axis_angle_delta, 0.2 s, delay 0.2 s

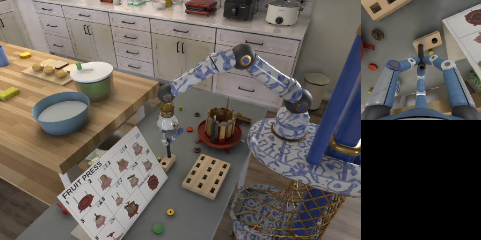R 536 308 915, 0 1 -100, 79 61 1, 10, tips 0 -11 146, 12 6 146, -13 8 146. Base. Camera 73 1051 1703, 38 -70 -61, -89 -47 -1

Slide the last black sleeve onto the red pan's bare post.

position: 0.1 -0.1 0.8; gripper: 0.0; thumb: 0.0 1.2 -0.6; index: -1.5 -0.8 -0.9; middle: 1.5 -0.9 -0.9
base: 0.0 0.0 0.0
